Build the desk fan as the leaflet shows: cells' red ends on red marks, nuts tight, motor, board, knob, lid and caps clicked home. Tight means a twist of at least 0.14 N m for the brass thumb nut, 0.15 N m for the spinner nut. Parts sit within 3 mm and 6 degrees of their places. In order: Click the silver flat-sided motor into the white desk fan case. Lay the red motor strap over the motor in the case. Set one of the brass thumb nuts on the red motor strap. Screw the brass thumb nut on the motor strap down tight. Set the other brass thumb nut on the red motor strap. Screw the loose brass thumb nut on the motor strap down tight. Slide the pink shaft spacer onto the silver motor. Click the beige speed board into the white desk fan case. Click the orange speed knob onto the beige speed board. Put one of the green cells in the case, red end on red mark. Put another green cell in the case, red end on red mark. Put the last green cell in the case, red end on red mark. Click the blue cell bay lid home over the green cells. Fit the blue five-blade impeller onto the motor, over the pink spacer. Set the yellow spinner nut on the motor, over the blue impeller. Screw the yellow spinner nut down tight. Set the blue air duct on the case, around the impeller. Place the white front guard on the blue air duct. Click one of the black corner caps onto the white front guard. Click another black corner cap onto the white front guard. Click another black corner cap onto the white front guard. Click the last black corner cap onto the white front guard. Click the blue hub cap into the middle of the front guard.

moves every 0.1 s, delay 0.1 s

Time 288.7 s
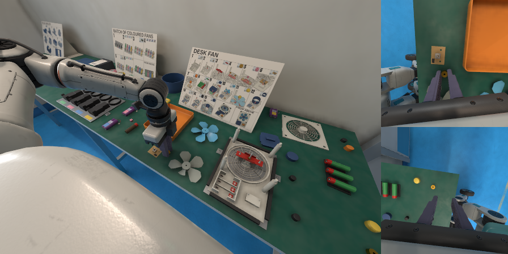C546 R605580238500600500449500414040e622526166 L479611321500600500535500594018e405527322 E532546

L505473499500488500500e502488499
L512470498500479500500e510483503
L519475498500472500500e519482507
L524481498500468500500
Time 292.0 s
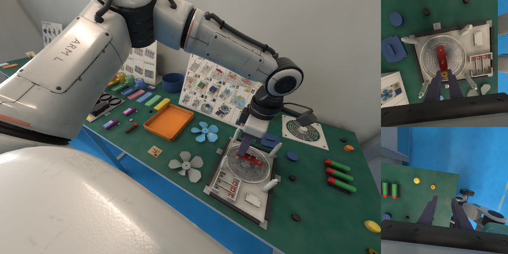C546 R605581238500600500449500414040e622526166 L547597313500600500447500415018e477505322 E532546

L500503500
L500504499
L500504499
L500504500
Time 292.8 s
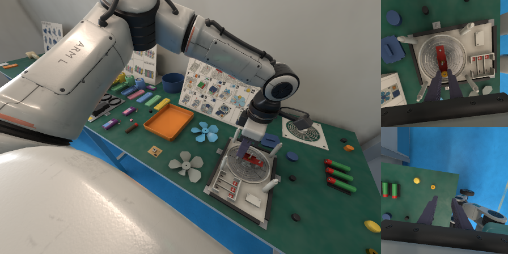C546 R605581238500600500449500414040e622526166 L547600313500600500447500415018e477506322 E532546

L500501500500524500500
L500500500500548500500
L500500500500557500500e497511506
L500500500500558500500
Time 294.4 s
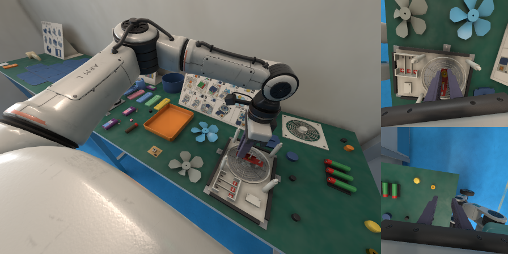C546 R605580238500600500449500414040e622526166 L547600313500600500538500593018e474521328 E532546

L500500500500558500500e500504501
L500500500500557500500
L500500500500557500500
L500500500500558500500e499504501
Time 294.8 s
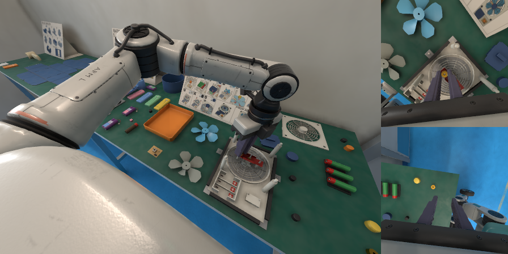C546 R605580238500600500449500414040e622526166 L547600313500600500595500531018e474523329 E532546

L500500500500558500500
L500500500500557500500
L500500500500557500500e499504501
L500500500500557500500
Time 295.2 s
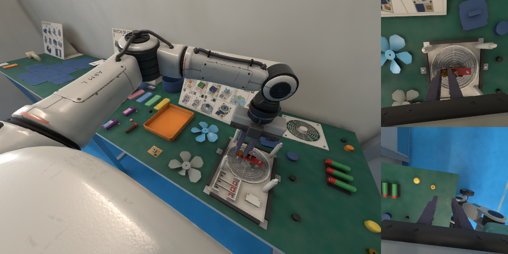C546 R605580238500600500449500414040e622526166 L547600313500600500585500447018e474526329 E532546

L500500500500557500500
L500500500500554500500e501503500
L500500500500534500500
hold
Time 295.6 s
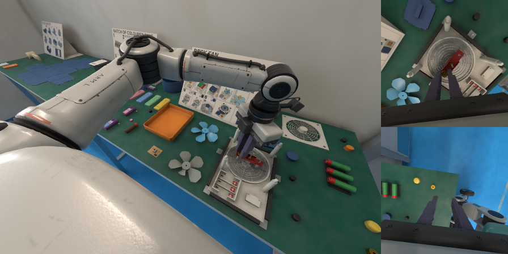C546 R605580238500600500449500414040e622526166 L547599313500600500516500401018e474527330 E532546

hold
L500500500500500500500
hold
L500500500500500500510
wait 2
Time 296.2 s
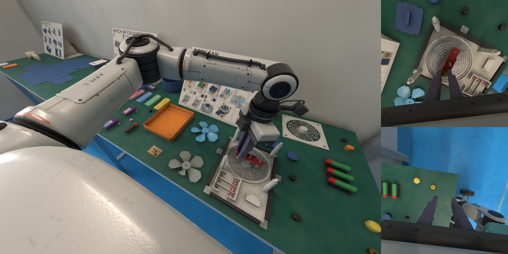C546 R605580238500600500449500414040e622526167 L547599313500600500506500400018e474527330 E532546

hold
L500500500500496500500
L500499500500476500500
L500498500500454500500e501494499
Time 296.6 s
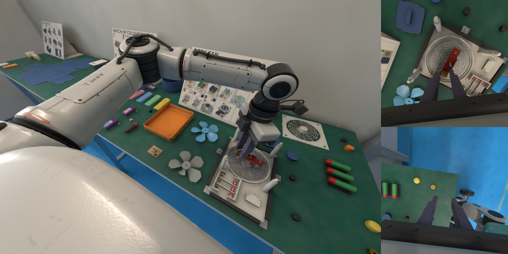C546 R605580238500600500449500414040e622526167 L547599313500600500513500401028e474527330 E532546

L500499500500444500500
L500500500500443500500
L500500500500443500500e500495499
L500500500500442500500
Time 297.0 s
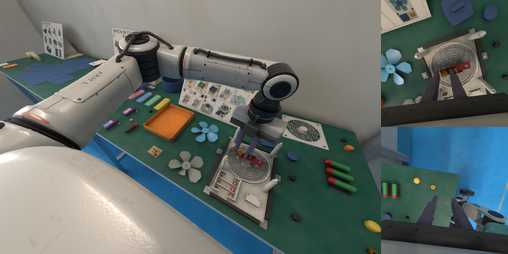C546 R605580238500600500449500414040e622526166 L547599313500600500582500443028e474526329 E532546

L500500500500442500500e500494499
L500500500500442500500
L500500500500443500500e502493498
L500500499500443500500
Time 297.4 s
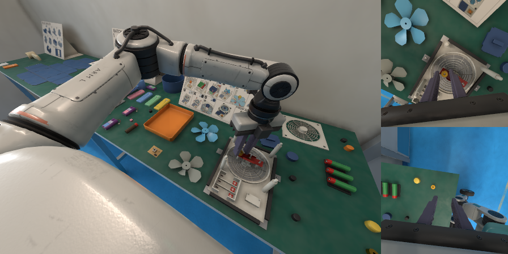C546 R605580238500600500449500414040e622526166 L547599313500600500596500527028e474523329 E532546

L500499500500442500500
L500500500500442500500e501493498
L500500500500443500500
L500500500500443500500
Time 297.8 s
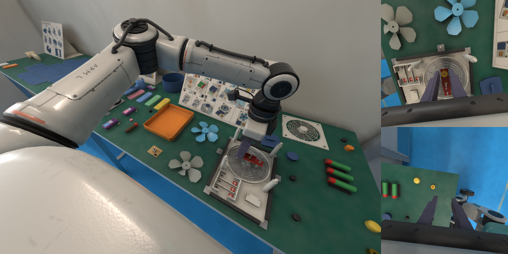C546 R605580238500600500449500414040e622526166 L547599313500600500542500591028e474520328 E532546

L500500500500442500500e503491497
L500500500500442500500
L500500500499442500500
L500500500499442500500e501492497
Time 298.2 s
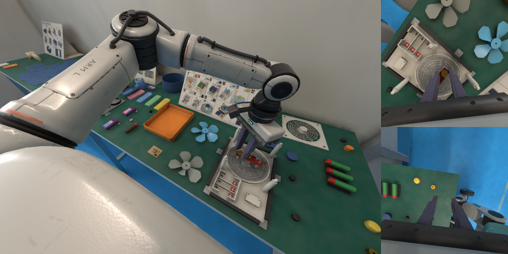C546 R605580238500600500449500414040e622526167 L547599313500600500457500590028e475517327 E532546

L500500500500443500500
L500499500500443500500
L500500500500442500500e501489496
L500500500500442500500
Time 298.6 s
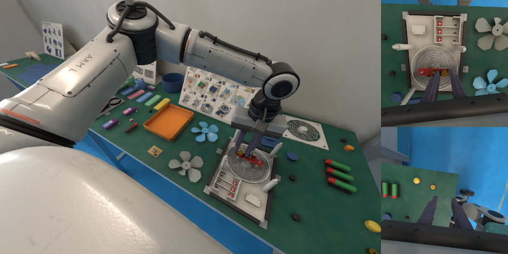C546 R605580238500600500449500414040e622526167 L547599313500600500403500525028e475514326 E532546

L500500499500443500500
L500501500500443500500e502490495
L500501500500442500500
L500500500500446500472e502487493
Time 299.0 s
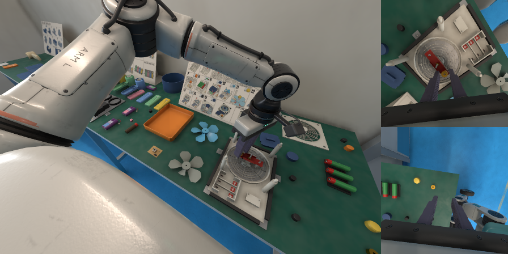C546 R605580238500600500449500414040e622526166 L547599313500600500419500441028e476509324 E532546

L500500500500467499500
L500500500500489500500
L500500500500498500500
L500500500
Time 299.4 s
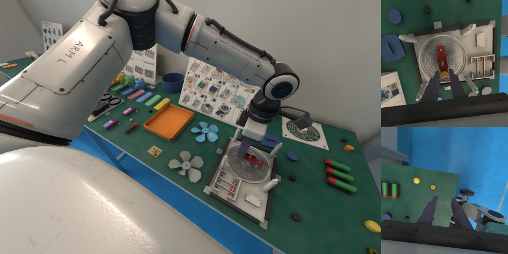C546 R605580238500600500449500414040e622526167 L547599313500600500449500414018e477506322 E532546

hold
L500500500500505500500
L500500500500525500500
L500500500500547500500
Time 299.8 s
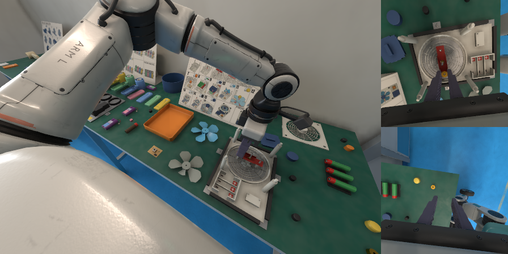C546 R605580238500600500449500414040e622526167 L547599313500600500443500418018e477506322 E532546

L500500500500557500500e498511506
L500500500500558500500
L500500500500558500500e498511505
L500500500500559500500
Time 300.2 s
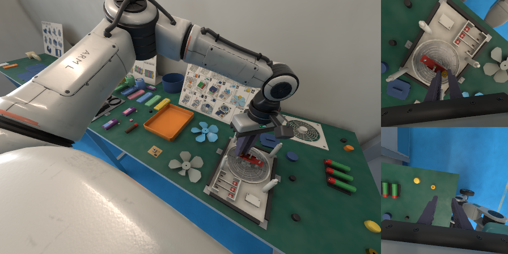C546 R605581238500600500449500414040e622526166 L547600313500600500401500488018e476511325 E532546

L500500500500559500500e499508503
L500500500500559500500
L500500500500559500500
L500500500500559500500e500509503
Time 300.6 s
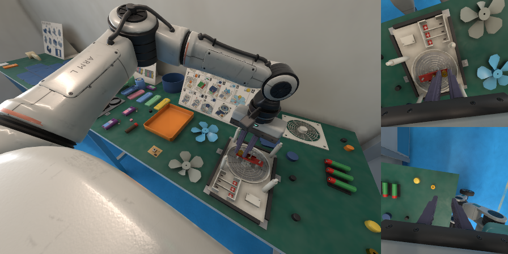C546 R605580238500600500449500414040e622526167 L547599313500600500429500570018e475515327 E532546

L500500500500558500500
L500500500500558500500e499506502
L500500500500559500500
L500500500500559500500
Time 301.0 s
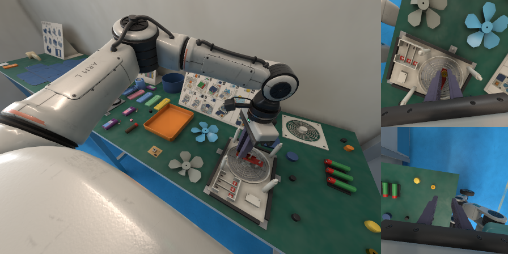C546 R605581238500600500449500414040e622526166 L547600313500600500510500600018e474519328 E532546

L500500500500559500500e500505501
L500500500500559500500
L500500500500559500500
L500500500500558500500e500505501
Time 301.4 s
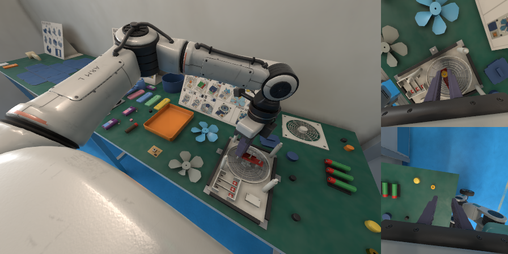C546 R605580238500600500449500414040e622526167 L547599313500600500584500555018e474522329 E532546

L500500500500558500500
L500500499500559500500e500504501
L500500499500559500500
L500500500500559500500
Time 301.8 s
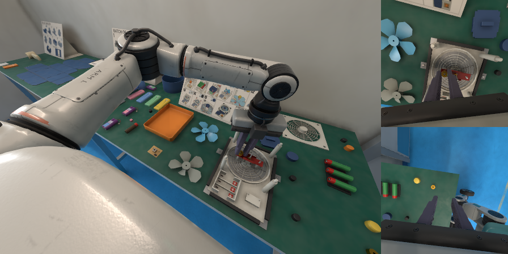C546 R605580238500600500449500414040e622527166 L547600313500600500595500469018e474525329 E532546

L500500500500559500500e499505501
L500500500500559500500
L500500500500558500500e501502500
L500500500500554500500
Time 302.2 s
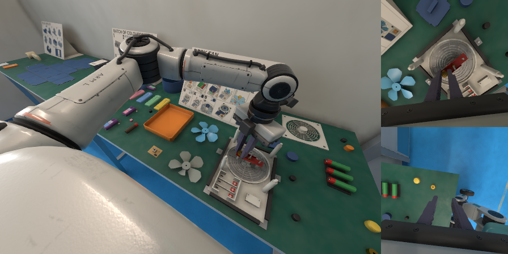C546 R605581238500600500449500414040e622526166 L547600313500600500536500407018e474527330 E532546

L500500500500534500500
L500500500500512500500
hold
hold
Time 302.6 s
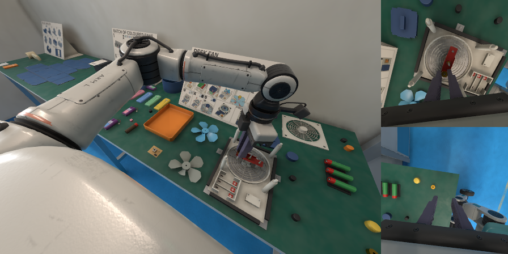C546 R605580238500600500449500414040e622526166 L547600313500600500495500400018e474528330 E532546

L500500500500500500510
hold
hold
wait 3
L500500500500496500500
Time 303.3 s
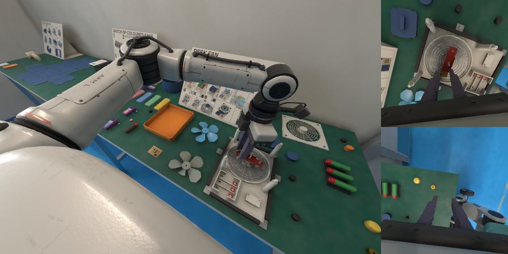C546 R605580238500600500449500414040e622526166 L547600313500600500495500400028e474528330 E532546

L500499500500475500500
L500498500500453500500e500494499
L500499500500443500500
L500500500500442500500e500494499
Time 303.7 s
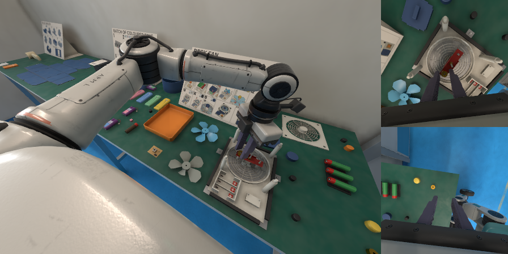C546 R605580238500600500449500414040e622526166 L547599313500600500532500405028e474527330 E532546

L500500500500442500500
L500499500500441500500
L500500500500441500500e500494499
L500500500500441500500
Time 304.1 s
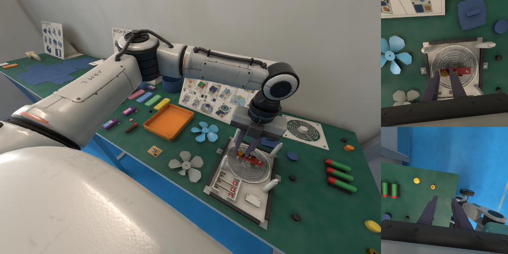C546 R605580238500600500449500414040e622526167 L547599313500600500594500465028e474525329 E532546

L500500500500441500500e502492498
L500500500500442500500
L500500500500442500500
L499500500500441500500e502494498
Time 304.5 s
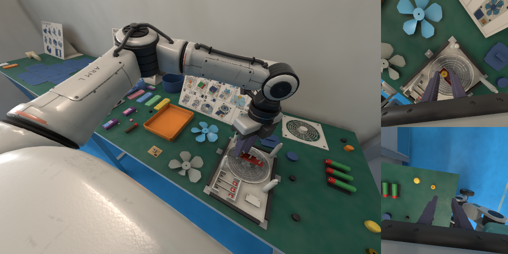C546 R605580238500600500449500414040e622526167 L547599313500600500586500551028e474522329 E532546

L500500500500441500500
L500500500500442500500e500492498
L500500500500441500500
L500499500500441500500e501491497
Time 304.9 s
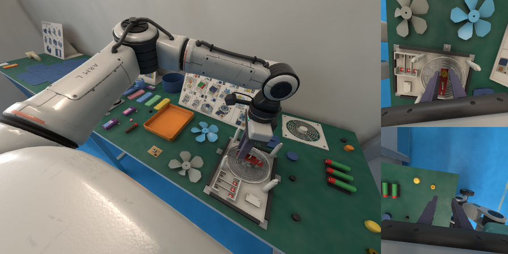C546 R605580238500600500449500414040e622526166 L547599313500600500515500599028e474519328 E532546

L500500500499441500500
L500500500499441500500e501491497
L500500500500442500500
L500500500500442500500
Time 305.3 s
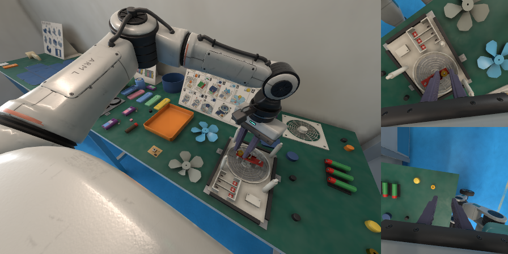C546 R605580238500600500449500414040e622526166 L547599313500600500432500573028e475515327 E532546

L500500499500441500500e501490496
L500500500500441500500
L500500500500442500500
L500501500500442500500e502489495
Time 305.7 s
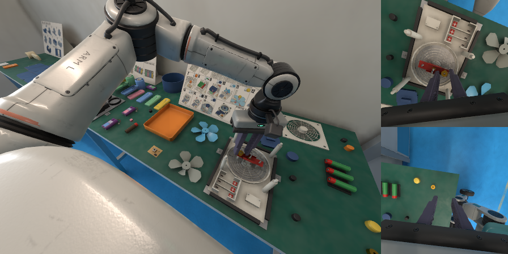C546 R605580238500600500449500414040e622526167 L547599313500600500400500493028e476511325 E532546

L500501500500441500500
L500500500500445500472e503488494
L500500500500466500500
L500500500500488500500
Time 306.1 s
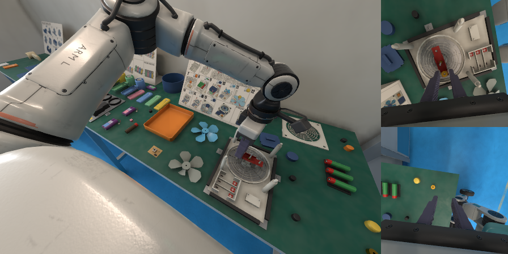C546 R605581238500600500449500414040e622526167 L547600313500600500441500420028e477507323 E532546

hold
hold
hold
L500500500500505499500
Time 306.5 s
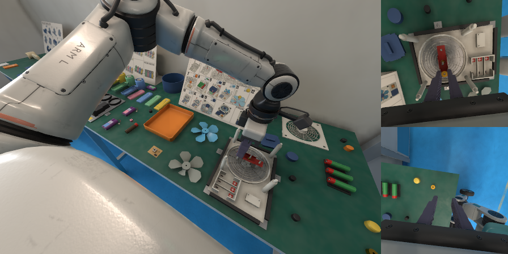C546 R605581238500600500449500414040e622526166 L547600313500600500450499414018e477506322 E532546

L500500500500525499500
L500500500500547500500e498509504
L500500500500557500500
L500500500500559500500
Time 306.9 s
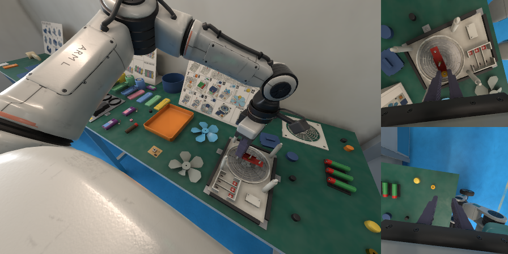C546 R605580238500600500449500414040e622526166 L547600313500600499422500438018e476508324 E532546

L500500500500559500500e499510505
L500500500500558500500
L500500500500558500500
L500500500500559500500e498508503
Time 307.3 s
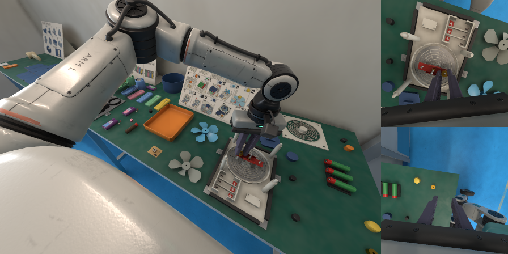C546 R605581238500600500449500414040e622526167 L547600313500600500402500522018e475514326 E532546

L500500500500559500500
L500500500500559500500
L500500500500559500500e499507502
L500500500500559500500
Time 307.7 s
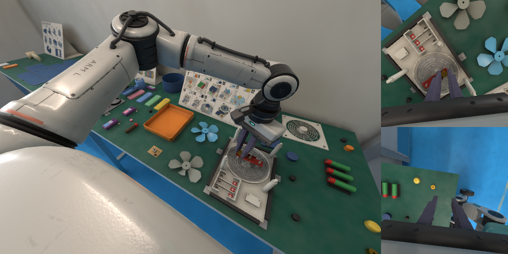C546 R605581238500600500449500414040e622526166 L547600313500600500456500590018e475518327 E532546

L500500500500559500500e499506502
L500500500500559500500
L500500500500559500500e498506502
L500500500500559500500
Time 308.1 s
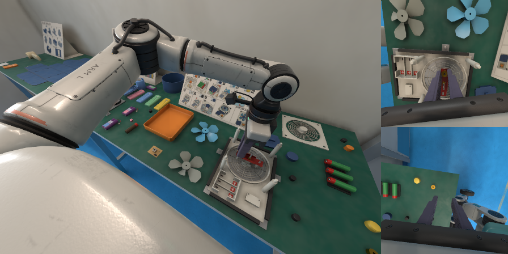C546 R605580238500600500449500414040e622526167 L547600313500600500543500590018e475521328 E532546

L500500500500559500500e500505501
L500500500500559500500
L500500500500559500500
L500500500500559500500e499504501
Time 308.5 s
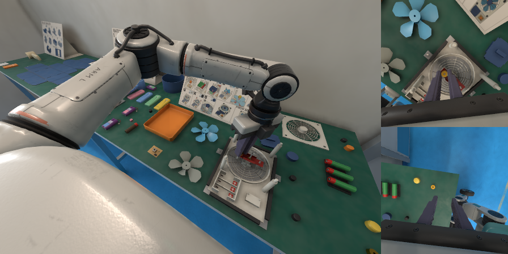C546 R605580238500600500449500414040e622526166 L547600313500600500597500524018e474523329 E532546

L500500500500559500500
L500500500500559500500
L500500500500559500500e499504501
L500500500500559500500
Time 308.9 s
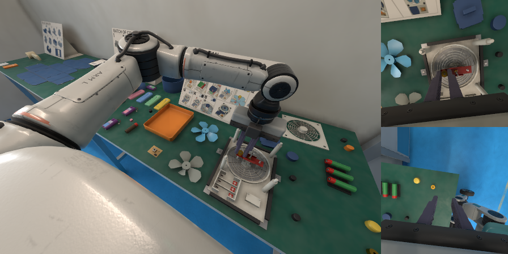C546 R605580238500600500449500414040e622526166 L547600313500600500579500439018e474526330 E532546

L500500500500559500500e501502500
L500500500500555500500
L500500500500534500500
L500500500500512500500
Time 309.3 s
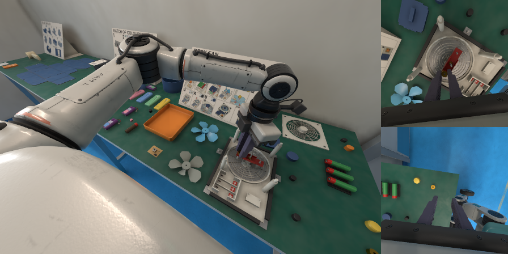C546 R605580238500600500449500414040e622526167 L547600313500600500504500400018e474527330 E532546

hold
hold
L500500500500500500510
hold
hold
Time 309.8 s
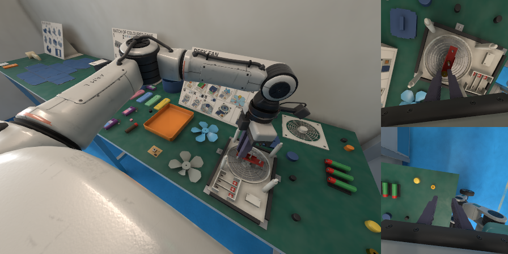C546 R605580238500600500449500414040e622526167 L547600313500600500494500400018e474528330 E532546

hold
L500500500500496500500
L500499500500475500500
L500498500500453500500e501494499
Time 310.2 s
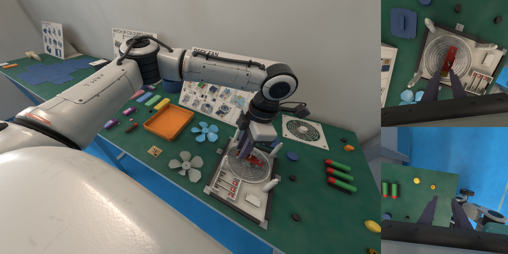C546 R605580238500600500449500414040e622526167 L547599313500600500496500400028e474528330 E532546

L500498500500443500500
L500499500500441500500
L500500500500441500500e500494499
L500500500500441500500
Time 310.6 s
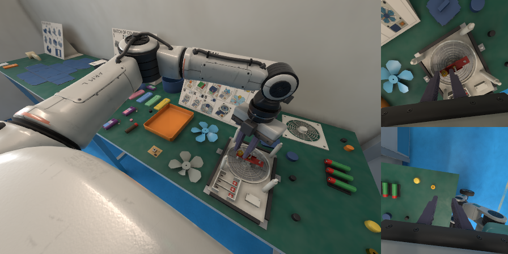C546 R605580238500600500449500414040e622526167 L547599313500600500568500427028e474526330 E532546

L500500500500441500500e502492498
L500500500500441500500
L500500500500441500500
L500500499500442500500e500495499
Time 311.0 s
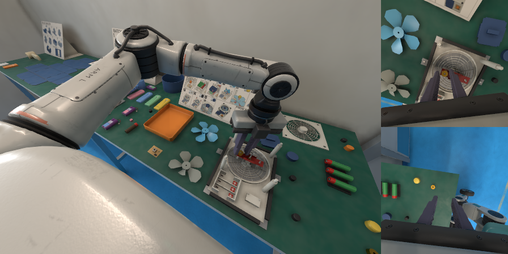C546 R605580238500600500449500414040e622526167 L547599313500600500600500508028e474523329 E532546

L500500500500442500500
L500500500500441500500e502493498
L500500500500441500500
L500499500500441500500e503492497
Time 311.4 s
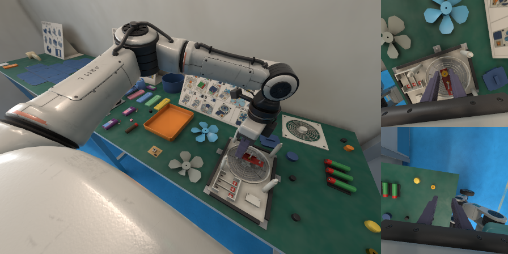C546 R605580238500600500449500414040e622526166 L547599313500600500557500582028e474521328 E532546

L500500500499441500500
L500500500500441500500e501491497
L499500500500441500500
L500500500500441500500
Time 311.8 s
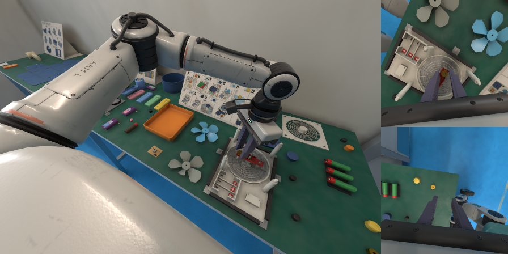C546 R605580238500600500449500414040e622526166 L547599313500600500471500596028e475517327 E532546

L500500500499441500500e501491497
L500500500499441500500
L500500500500441500500
L500501500500442500500e502489495
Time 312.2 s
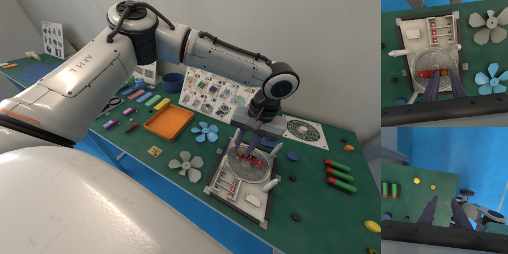C546 R605580238500600500449500414040e622526167 L547599313500600499407500537028e475514326 E532546

L500501500500442500500
L500501500500441500500
L500501500500441500500e503488494
L500500500500445500472
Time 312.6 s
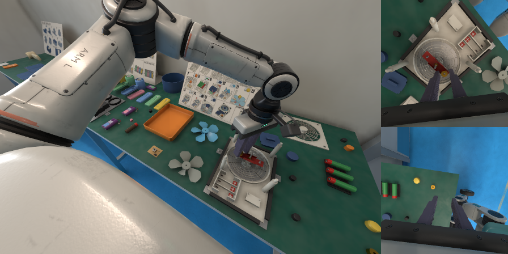C546 R605580238500600500449500414040e622526167 L547599313500600500413500451028e476510324 E532546

L500499500500466500500
L500500500500488500500
hold
hold
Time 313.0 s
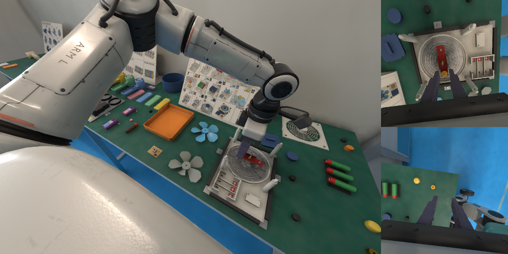C546 R605580238500600500449500414040e622526166 L547600313500600499450500414028e477506322 E532546

hold
L500500500500505500500
L500500500500525500500
L500500500500547500500e497509505
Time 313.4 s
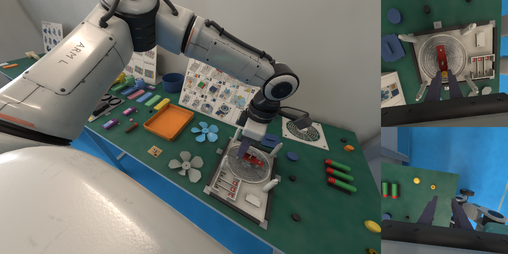C546 R605580238500600500449500414040e622526167 L547600313500600500447500415018e477507322 E532546

L500500500500557500500
L500500500500559500500e498510505
L500500500500559500500
L500500500500559500500
